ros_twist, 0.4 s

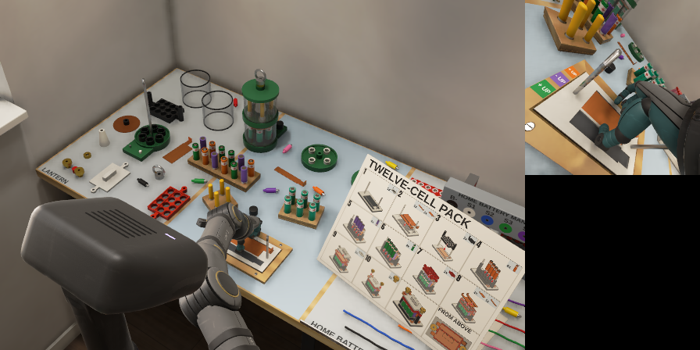R 611 266 829, -1 -2 -100, 97 -25 -1, 29, tips 14 11 91, 13 67 92, 5 38 53. Base. Camera -320 -98 2029, 68 24 -69, 34 -94 0

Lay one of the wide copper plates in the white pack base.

twist: {linear: {x: -0.003, y: 0.000, z: 0.002}, angular: {x: 0.00, y: 0.00, z: 0.00}}
gripper: {position: 0.029}
thumb: {thumb_x: 0.000, thumb_y: 0.000, thumb_z: 0.000}
index: {index_x: 0.000, index_y: 0.000, index_z: 0.000}
middle: {middle_x: 0.000, middle_y: 0.000, middle_z: 0.000}
cmd_vel: {linear: {x: 0.000, y: 0.000}, angular: {z: 0.000}}
